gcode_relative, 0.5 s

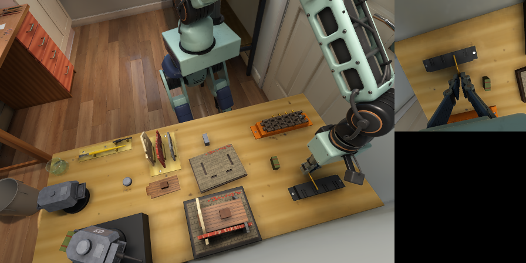R 625 89 53, 0 0 -100, -21 -98 0, 7. Base. Camera 677 -258 619, -49 15 -86, 42 90 -8

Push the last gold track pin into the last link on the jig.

G91 G1 X-103.4 Y9.0 Z18.4 A-0.1 B0.6 C0.0 S0.4
